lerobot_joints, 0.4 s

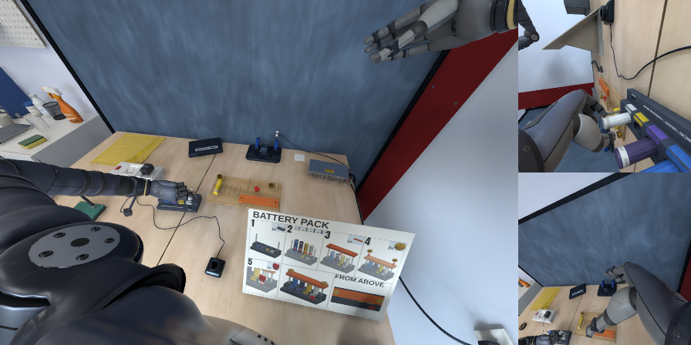R joints 83 13 -29 87 71 -85 68, 560 38 610, -16 80 -57, 98 20 0, 96, tips 15 -12 123, 21 106 124, 4 106 125, -13 107 122, -28 104 102. L joints 54 93 -109 81 17 52 -21, 383 536 88, 78 0 -62, -2 100 -2, 20, tips 15 -22 124, 15 -70 125, 7 -44 68, -10 -41 60, -22 -40 55. Torso joints 710. Base. Head 29 46. Camera 121 39 683, 61 33 -72, 48 -88 0
{"right_j1.pos": 83.3, "right_j2.pos": 12.5, "right_j3.pos": -29.2, "right_j4.pos": 87.3, "right_j5.pos": 70.8, "right_j6.pos": -85.3, "right_j7.pos": 68.4, "right_grip.pos": 100, "right_thumb_x.pos": 14.9, "right_thumb_y.pos": -12.0, "right_thumb_z.pos": 123.1, "right_index_x.pos": 21.1, "right_index_y.pos": 105.6, "right_index_z.pos": 124.2, "right_middle_x.pos": 3.9, "right_middle_y.pos": 106.3, "right_middle_z.pos": 125.3, "right_ring_x.pos": -12.5, "right_ring_y.pos": 106.7, "right_ring_z.pos": 121.6, "right_little_x.pos": -28.1, "right_little_y.pos": 104.4, "right_little_z.pos": 102.2, "left_j1.pos": 53.9, "left_j2.pos": 93.0, "left_j3.pos": -108.8, "left_j4.pos": 80.7, "left_j5.pos": 17.2, "left_j6.pos": 51.9, "left_j7.pos": -20.5, "left_grip.pos": 21, "left_thumb_x.pos": 15.1, "left_thumb_y.pos": -21.9, "left_thumb_z.pos": 124.3, "left_index_x.pos": 15.3, "left_index_y.pos": -70.0, "left_index_z.pos": 125.4, "left_middle_x.pos": 6.5, "left_middle_y.pos": -43.8, "left_middle_z.pos": 68.3, "left_ring_x.pos": -9.7, "left_ring_y.pos": -41.3, "left_ring_z.pos": 60.4, "left_little_x.pos": -21.5, "left_little_y.pos": -39.7, "left_little_z.pos": 55.0, "t1.pos": 710.3, "forward.pos": 0.0, "left.pos": 0.0, "turn_left.pos": 0.0, "pan.pos": 28.5, "tilt.pos": 45.7}

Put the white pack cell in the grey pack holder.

{"right_j1.pos": 83.2, "right_j2.pos": 12.6, "right_j3.pos": -29.1, "right_j4.pos": 87.3, "right_j5.pos": 70.8, "right_j6.pos": -85.3, "right_j7.pos": 68.4, "right_grip.pos": 100, "right_thumb_x.pos": 14.9, "right_thumb_y.pos": -12.0, "right_thumb_z.pos": 123.1, "right_index_x.pos": 21.1, "right_index_y.pos": 105.6, "right_index_z.pos": 124.3, "right_middle_x.pos": 3.9, "right_middle_y.pos": 106.3, "right_middle_z.pos": 125.3, "right_ring_x.pos": -12.6, "right_ring_y.pos": 106.7, "right_ring_z.pos": 121.6, "right_little_x.pos": -28.1, "right_little_y.pos": 104.3, "right_little_z.pos": 102.2, "left_j1.pos": 54.0, "left_j2.pos": 93.5, "left_j3.pos": -108.5, "left_j4.pos": 81.3, "left_j5.pos": 16.7, "left_j6.pos": 51.8, "left_j7.pos": -20.2, "left_grip.pos": 23, "left_thumb_x.pos": 15.3, "left_thumb_y.pos": -21.4, "left_thumb_z.pos": 124.3, "left_index_x.pos": 15.3, "left_index_y.pos": -74.0, "left_index_z.pos": 125.4, "left_middle_x.pos": 6.6, "left_middle_y.pos": -43.5, "left_middle_z.pos": 74.3, "left_ring_x.pos": -9.6, "left_ring_y.pos": -39.4, "left_ring_z.pos": 65.1, "left_little_x.pos": -20.5, "left_little_y.pos": -38.8, "left_little_z.pos": 58.0, "t1.pos": 710.3, "forward.pos": 0.0, "left.pos": 0.0, "turn_left.pos": 0.0, "pan.pos": 28.5, "tilt.pos": 45.7}
